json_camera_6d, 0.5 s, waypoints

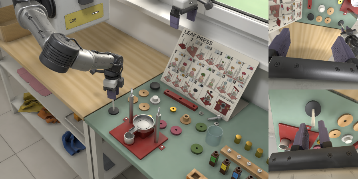R -95 20 1385, -2 78 63, 30 -59 75, 24. L 198 -280 1258, -2 78 63, -73 42 -54, 94. Base. Camera 994, 2 -78 -63
{"right": {"position": [-0.095, 0.020, 1.385], "rotation": [-0.955, -0.198, 0.221, 0.296, -0.594, 0.748], "gripper": 0.024}, "left": {"position": [0.198, -0.280, 1.258], "rotation": [0.681, 0.470, -0.561, -0.732, 0.416, -0.540], "gripper": 0.094}, "base": [0.000, 0.000, 0.000]}

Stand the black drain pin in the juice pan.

{"right": {"position": [-0.096, 0.070, 1.425], "rotation": [-0.955, -0.199, 0.221, 0.296, -0.594, 0.748], "gripper": 0.024}, "left": {"position": [0.198, -0.280, 1.258], "rotation": [0.681, 0.470, -0.561, -0.732, 0.416, -0.540], "gripper": 0.094}, "base": [0.000, 0.000, 0.000]}
